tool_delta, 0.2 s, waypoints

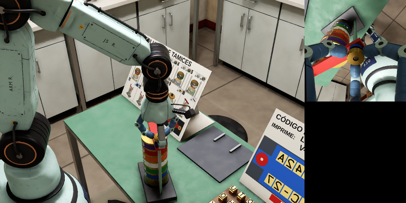R -6 663 718, 0 100 -1, -78 0 -62, 27, tips 0 -22 132, 20 10 132, -17 10 132. Base. Camera 922, -2 59 81, 100 4 0

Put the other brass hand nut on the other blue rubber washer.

R501500500501500447502t500499500i501501500m500500500 B500500500
